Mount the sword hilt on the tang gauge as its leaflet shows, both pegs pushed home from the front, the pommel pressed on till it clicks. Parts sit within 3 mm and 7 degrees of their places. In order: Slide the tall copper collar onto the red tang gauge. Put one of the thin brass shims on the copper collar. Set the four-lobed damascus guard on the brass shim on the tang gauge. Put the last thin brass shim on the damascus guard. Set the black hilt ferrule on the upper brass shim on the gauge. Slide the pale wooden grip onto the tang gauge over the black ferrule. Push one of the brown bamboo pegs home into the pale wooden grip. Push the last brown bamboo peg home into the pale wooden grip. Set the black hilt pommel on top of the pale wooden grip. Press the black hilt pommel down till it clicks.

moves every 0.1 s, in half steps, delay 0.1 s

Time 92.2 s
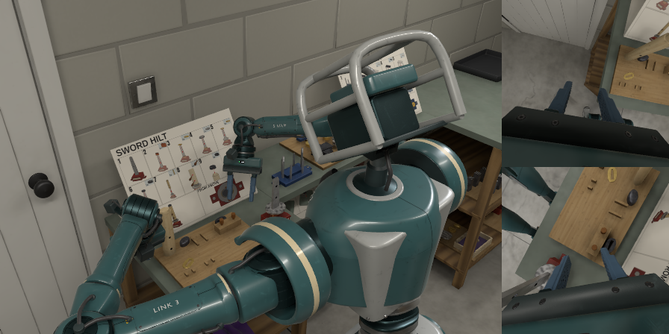C533 R488719539490589455403500522055e565657541 L430699456476592531579500562048e436653365

R455498478499538502500
R456500477499536502500
R458500476499536502500
R458500476499538502500
R460502477499538502500
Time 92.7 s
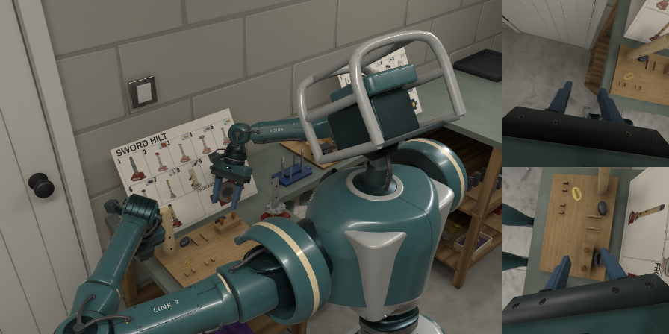C533 R476719532475588461416500555055e563657540 L430699456476592531579500562048e436653365

R459502474499538502500
R460504472499538502500e487482495
R464506470499538502500
R466506471499538502500
R469506470499536502500
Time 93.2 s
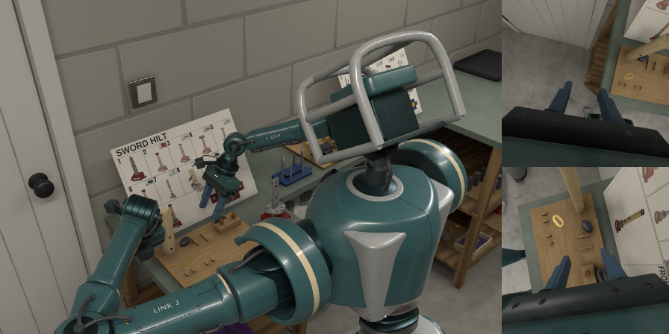C533 R466720524461588472442500581055e560653539 L430699456476592531579500562048e436654365

R471506467499538502500
R472508465499538502500
R473510466499538502500
R477512464499538502500
R480512463499538502500
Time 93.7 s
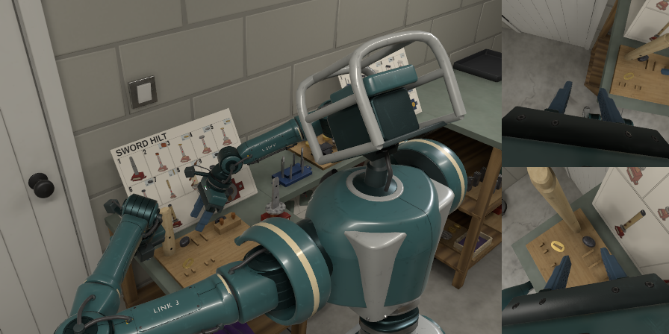C533 R458722515453587487473500596055e553647535 L430699456476592531579500562048e436654365

R482512464499538502500
R484514463500538500500
R487516462500538500500
R489514463499540502500
R490516462499540502500
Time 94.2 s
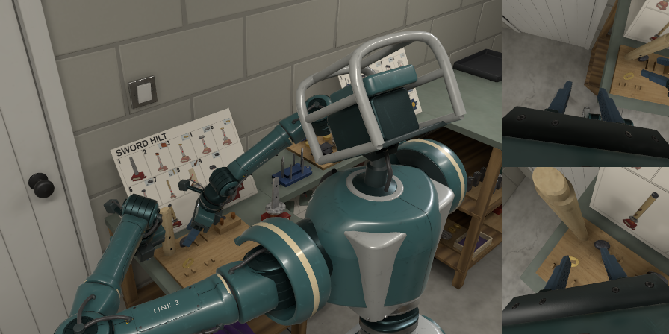C533 R453726505451587504508500600055e542641525 L430699456476592531579500562048e436654365

R493516461499538502500e467522469
R492516465501536503500e472528472
R496510479502524501500e482520480
R498504492500508500500e492506491
hold
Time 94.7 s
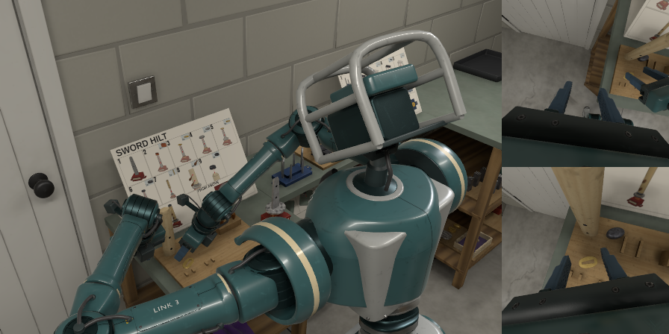C533 R451730496453586520539500592055e534645517 L430699456476592531579500562048e436654365

hold
R502512501e501512503
R502524501e503528506
R502530501e505534507 L500500500
R502528501e501530505
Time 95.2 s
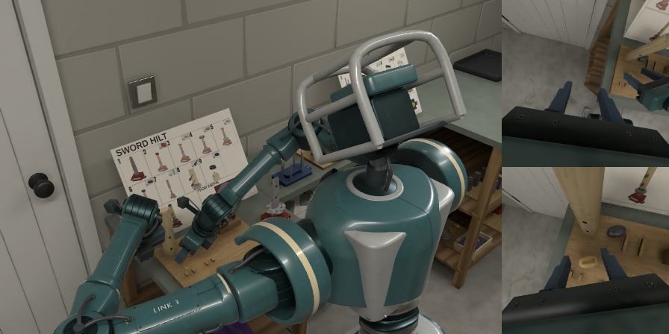C533 R451733496453586520539500592055e534647517 L430699456476592531579500562048e436653365

R500522500e500524500
R500518500
R500516500
R501516498
hold
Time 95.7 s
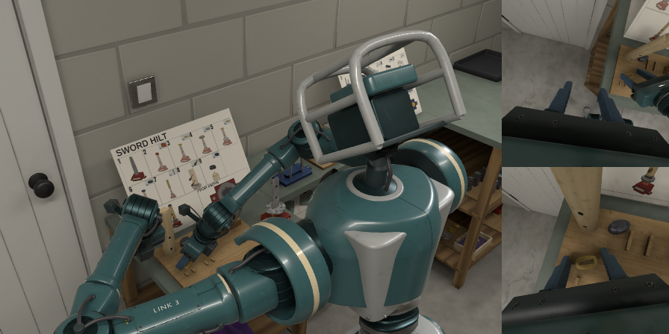C533 R452738496453586520539500592055e534653518 L430699456476592531579500562048e436653365

R500506500
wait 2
R500506500499500497460
R500506500499500497460
R500506500500500500460
R502506501500500500460
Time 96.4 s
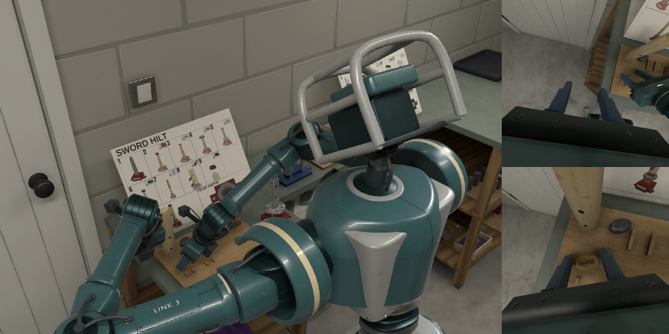C533 R451739496454586520539500592047e534654517 L430699456476592531579500562048e436654365

R501506503500500500490
R502506501498500499490
R502506501498500499490
hold
hold
